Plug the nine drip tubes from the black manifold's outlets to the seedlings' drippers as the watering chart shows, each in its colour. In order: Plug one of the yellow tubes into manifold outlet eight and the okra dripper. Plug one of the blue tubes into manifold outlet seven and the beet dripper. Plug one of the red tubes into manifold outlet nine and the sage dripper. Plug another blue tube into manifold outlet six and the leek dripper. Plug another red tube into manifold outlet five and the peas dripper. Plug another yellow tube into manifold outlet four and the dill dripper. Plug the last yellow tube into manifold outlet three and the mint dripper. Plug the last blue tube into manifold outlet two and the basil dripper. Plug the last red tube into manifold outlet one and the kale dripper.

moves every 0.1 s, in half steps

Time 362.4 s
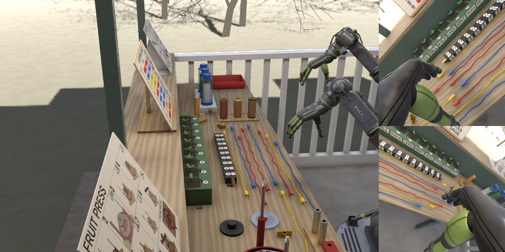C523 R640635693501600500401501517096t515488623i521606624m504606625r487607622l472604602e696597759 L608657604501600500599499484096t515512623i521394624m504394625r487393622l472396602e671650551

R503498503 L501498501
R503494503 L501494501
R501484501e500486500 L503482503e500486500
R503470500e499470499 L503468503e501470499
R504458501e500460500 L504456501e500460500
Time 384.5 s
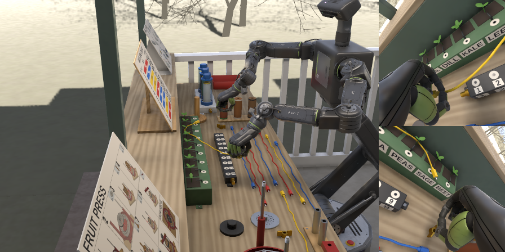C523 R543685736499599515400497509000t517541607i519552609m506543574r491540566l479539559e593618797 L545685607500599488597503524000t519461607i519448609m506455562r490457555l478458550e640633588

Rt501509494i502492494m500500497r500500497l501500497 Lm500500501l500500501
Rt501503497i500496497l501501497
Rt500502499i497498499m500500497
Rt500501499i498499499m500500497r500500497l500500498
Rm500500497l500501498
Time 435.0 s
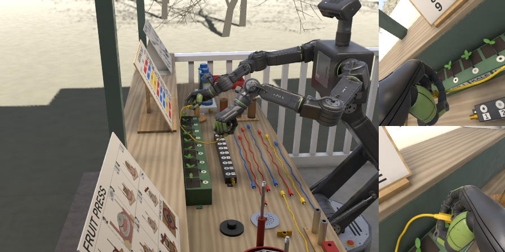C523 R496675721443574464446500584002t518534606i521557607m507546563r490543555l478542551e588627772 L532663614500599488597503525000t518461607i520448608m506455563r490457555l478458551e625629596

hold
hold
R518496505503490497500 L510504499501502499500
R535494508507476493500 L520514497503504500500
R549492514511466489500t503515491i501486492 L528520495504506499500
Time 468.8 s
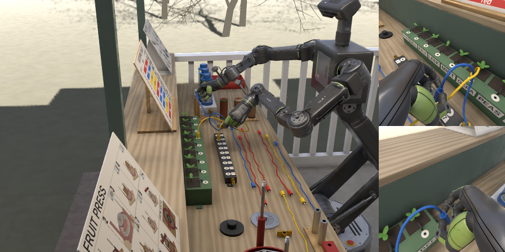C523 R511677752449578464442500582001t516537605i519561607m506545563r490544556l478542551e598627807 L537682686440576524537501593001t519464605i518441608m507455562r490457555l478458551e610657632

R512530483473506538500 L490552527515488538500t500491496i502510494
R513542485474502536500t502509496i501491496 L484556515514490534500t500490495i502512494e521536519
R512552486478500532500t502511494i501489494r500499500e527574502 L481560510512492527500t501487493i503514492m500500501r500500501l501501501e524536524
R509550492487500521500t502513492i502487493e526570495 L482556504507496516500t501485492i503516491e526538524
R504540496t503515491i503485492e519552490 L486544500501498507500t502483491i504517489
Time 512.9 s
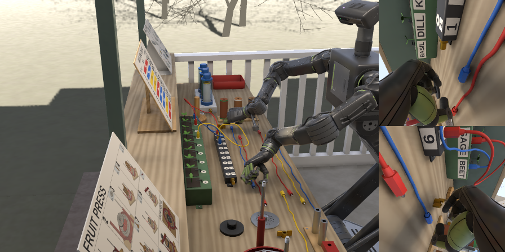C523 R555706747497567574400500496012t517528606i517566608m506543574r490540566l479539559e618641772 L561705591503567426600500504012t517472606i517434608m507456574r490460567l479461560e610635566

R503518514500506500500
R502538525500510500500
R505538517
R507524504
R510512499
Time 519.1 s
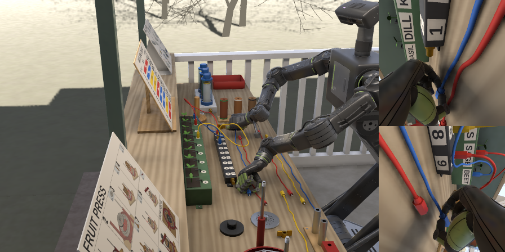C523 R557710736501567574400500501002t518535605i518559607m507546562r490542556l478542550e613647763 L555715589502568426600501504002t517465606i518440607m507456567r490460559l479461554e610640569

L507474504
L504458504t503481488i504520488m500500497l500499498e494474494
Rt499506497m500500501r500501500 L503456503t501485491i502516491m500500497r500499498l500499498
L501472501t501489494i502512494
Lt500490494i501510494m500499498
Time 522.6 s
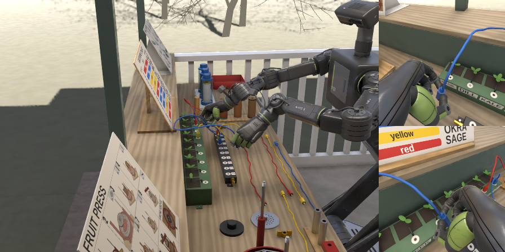C523 R514673656458584467439500579002t517535605i519558608m507546563r490544556l478542550e593637716 L541663598460586533564500577003t518466607i518442608m507455562r490457555l478458550e627621544

R483534436477508534500 L513520551510494510500
R478532460474504536500 L508536537507498507500
R478542480474502536500 L504544524504498504500
R480552486477500534500e520540486 L503544517
R489552494485500522500e517530483 L501536510500500503500
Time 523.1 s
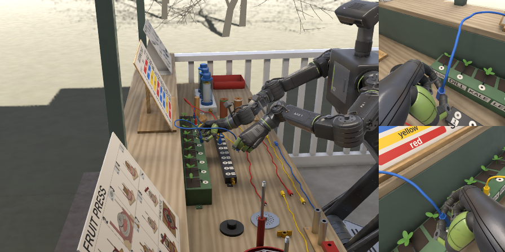C523 R508682645436561454443501582002t517535605i519558608m507546563r490544556l478542550e597648708 L542672606454581536561500579003t518466607i518442608m507455562r490457555l478458550e624628548

R497544500494500511500e513522485 L501524504
R503526500t503518489i504482487r500500499 L503510500500500500500
Rt502514492i503486490m500500499 L503502500
Rt501510496i502489494m500500498r500500498l500501499
Rt501508496i502491494m500500499r500500499
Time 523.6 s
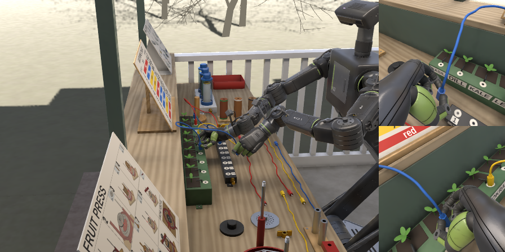C523 R507689644431554452443500582002t517535605i518558608m507546562r490543555l478542550e599651706 L542677607453581536561500579003t518466607i518442608m507455562r490457555l478458550e624630548

R501498504l501500500
Rt501509496m500500501r500500501l501499501
L501496504
R501498504
hold
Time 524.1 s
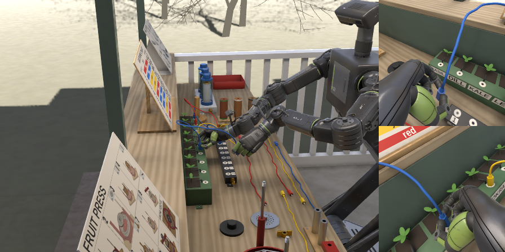C523 R506689644431554452442500582002t518535606i518558607m507546562r490543556l478542550e599651706 L542677607453581536561500579003t518466607i518442608m507455562r490457555l478458550e624630548

L503496503
hold
hold
R503500500
R503504497
R503508497
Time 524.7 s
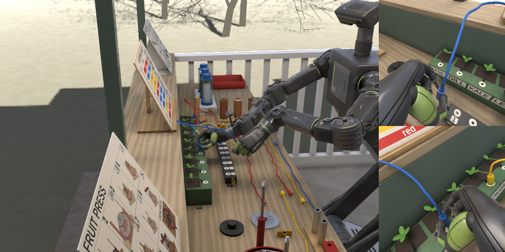C523 R506691643431554452442500582002t518535606i518558607m507546562r490543556l478542550e599651705 L542676607453581536561500579003t518466607i518442608m507455562r490457555l478458550e624630548

R504508501500500503500
R504510501504500507500
R506510500507500510500
R506506500
R504504501501500501500t500512495i502489494
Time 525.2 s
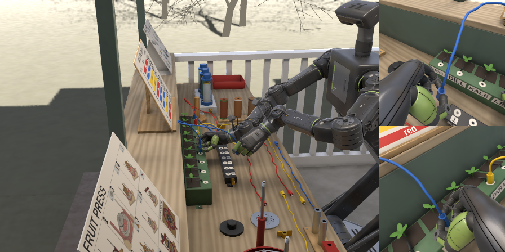C523 R507692643429552453443494582002t518535605i519558607m507546562r490543556l478542550e601652703 L542676607453581536561500579003t518466607i518442608m507455562r490457555l478458550e624630548

Rt501514493i503487492
Rt501516492i503485491
Rt501517490i504483489
Rt501519489i504481488
Rt501520488i504480487
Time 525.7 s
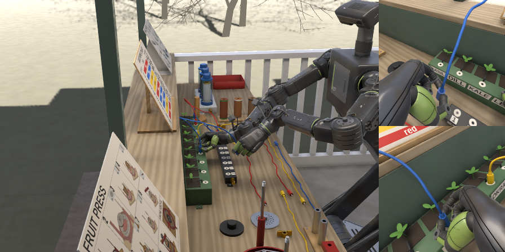C523 R507693643428552453443494582002t518535605i518558607m507546562r490543556l478542550e601652703 L542676607453581536561500579003t518466607i518442608m507455562r490457555l478458550e624630548

Rt502520488
hold
hold
hold
Lt500489494
hold
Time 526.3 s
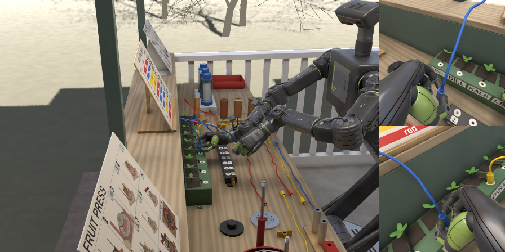C523 R507693643428552453442494582002t518536605i519558608m507546562r490543556l478542550e601652703 L542676607453581536561500579003t518466607i518442608m507455562r490457555l478458550e624630548

hold
R503502503509500497500
R506504503518500496500
R506510503518500499500
R506514503513500502500
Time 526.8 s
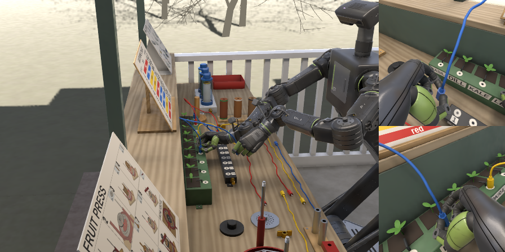C523 R507693643429557459442485580001t519536605i519558608m507546562r490543556l478542550e601652701 L542676607453581536561500579003t518466607i518442608m507455562r490457555l478458550e624630548

R504518504
R504522504503500500500
R504526504
R504528504
hold
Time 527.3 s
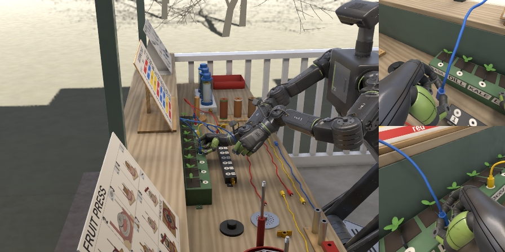C523 R507695643428557460442483580001t521536605i519559607m507546562r490543556l478542550e602652699 L543676607453581536561500579003t518466607i518442608m507455562r490457555l478458550e624630548

hold
R504508504
R503498503t499515492i502484491
R503496503t500505497i501494497
Rt501499500i500501500
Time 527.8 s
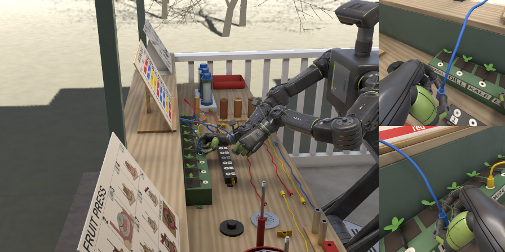C523 R507695643429558460442483580001t521536605i520559608m507546562r490543556l478542550e601652700 L542677607453581536561500579003t518466607i518442608m507455562r490457555l478458550e624630548

Rt500497500i499503500
Rt500495501i499505500
Rt498493501i499506500m500499505r500498503l500499503
Rt497494501i498505500m500499506r500499503
Rt497497501i499503500m500498508r500498506l501498506
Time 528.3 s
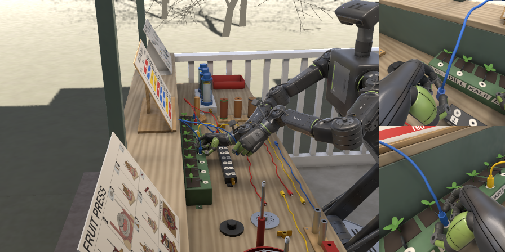C523 R507695643429558460442483580012t519528606i518566608m507545566r490542558l478541553e601652700 L542676607453581536561500579003t518466607i518442608m507455562r490457555l478458550e624630548

Ri499500500m500499507r500499503l500499503
R501496504
R504494504m500500503r500498503l500500502
R513484510
R522472517m500500501r500499503e488494542
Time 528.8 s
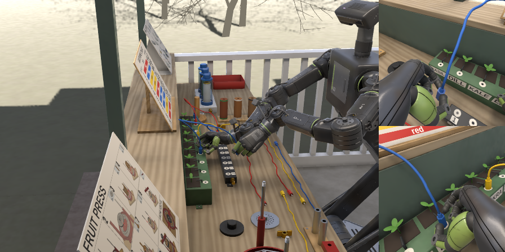C523 R509693645429558460442483580012t518527607i517566608m507543573r490539564l478540557e601653702 L542676607453581536561500579003t518466607i518442608m507455562r490457555l478458550e624630548

R533452529501496496500r500500502l500500502
R540436536503492492500 L501496507
R542424549506484483500r500501501 L504498530501496504500
R541422563509478478500r500501501l501500501e487456607 L503504558503492506500e464514535
R544444583509480480500e498458613 L501508585504490507500e448522559
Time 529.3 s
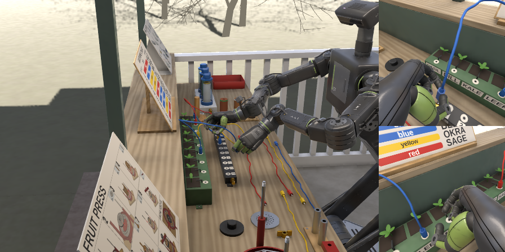C523 R520675657442568455431488571012t518528607i517566608m507543574r490540566l479540559e597646727 L542677616450579536558500581003t518466607i518442608m507455562r490457555l478458550e620632552

R545474595509486483500e514472612 L501508602504488510500e444532577
R546494603507490485500e527482608 L505510609505488511500e445538590
R546498603507490487500e537484604 L504508608505486511500e450536595
R546502603507490487500e545482601 L504510608507486510500e456536604
R545504604507492487500e551478596 L503512606507486510500
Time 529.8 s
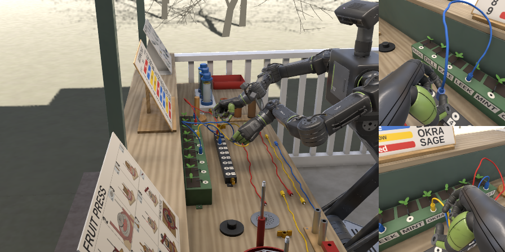C523 R532675685456578456423492564012t518528607i517566608m507543574r490540566l479540560e605640757 L542680645438571533548501588003t518466607i518442608m507455562r490457555l478458550e606641577

R545504604507492487500e557474590 L497518603505486511500e483552611
R545504601507492487500e562470584 L489526597505488511500e501566613
R545504601509492489500e568468579 L479536587505488511500i502511494e518570611
R545502601509492489500e574464573 L472546577505488511500t500486492i503513492e524558608
R545504598507492487500 L472556563506490509500t500484491i503515491
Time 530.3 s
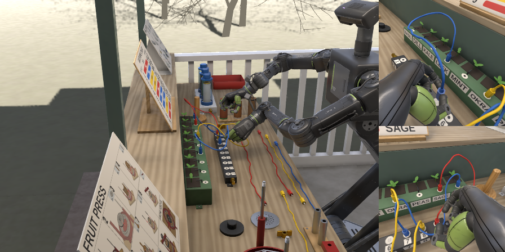C523 R545677714468585459418497558012t518528607i517566608m507543574r490540566l479540560e623632780 L536690670428563528537501593003t518466607i518442608m507455562r490457555l478458550e607656608

R542502595507492487500 L474556550504494507500t501482489i504517489
R536500577506494492500 L480546534t502480488i504518487
R526500553504496493500 L487536518t502478486i504520485
R514500526 L493518504t503477486i505521486
Lt503479487i504519487
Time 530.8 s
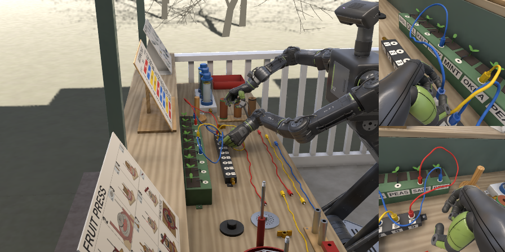C523 R552678730475589461416500554012t518528607i517566608m507543574r490540566l479540560e638626790 L532700677426561527535501594003t517466607i518442608m507455562r490457555l478458550e610660622

L500498497t502483490i503516490
Lt501487493i502512493m500500499r500499499
Lt501489494i502511494
hold
R503496497 L503498497m500500501r500500501
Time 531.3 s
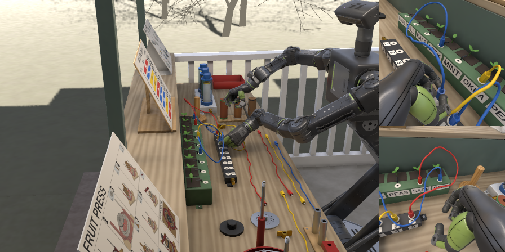C523 R552678730475589461416500554012t518528607i517566608m507543574r490540566l479540560e638625790 L532700677426561528535501594003t518466607i518442608m507455561r490456555l478458550e610659622

R503496494 L503498494
hold
hold
hold
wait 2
L503500500500500497500
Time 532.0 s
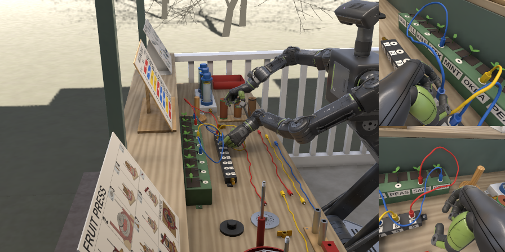C523 R552678729475589461416500554012t518528607i517566608m507543574r490540566l479540560e638626790 L532700677426561528535500594003t518466607i518442608m507455562r490457556l478458550e610660621

L503504500499500496500
L503508500
L503508500497500497500
L501508501493500490500
L499508501489500483500
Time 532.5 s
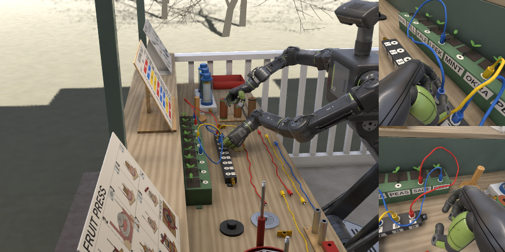C523 R552677729475589461416500554012t518528607i517566608m507543574r490540566l479540560e638626790 L532703677430567525535502594003t518466607i518442608m507455562r490457556l478458550e610659623

L500506500493500487500t501487493i503512493l500500501
Lt501485492i503514492
Lt501483490i503516490
Lt501481489i500517489
Lt502479487i504519487
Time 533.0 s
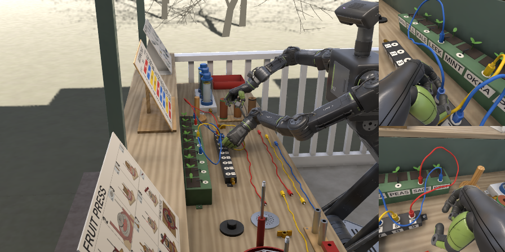C523 R552678729475589461416500554012t518528607i517566608m507543574r490540566l479540560e637626790 L532703677433570523535503594003t519466607i519442608m507455562r490456556l478458551e610658625

Lt502477485i505521485
hold
hold
hold
hold
L503504500499500499500
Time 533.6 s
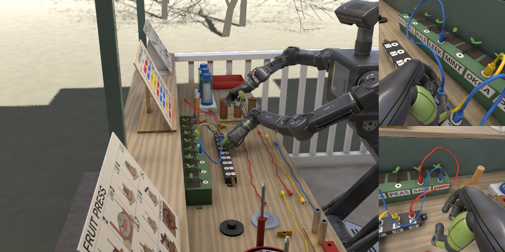C523 R552677729475589461416500554012t518528607i517566608m507543574r490540566l479540560e638626790 L532703677433570523535503594003t519466607i518442608m507455562r490456556l478458551e610658625

L501506499497498497500
L504512499494498497500
L504516499494500500500
L504520499496500501500
L506524497
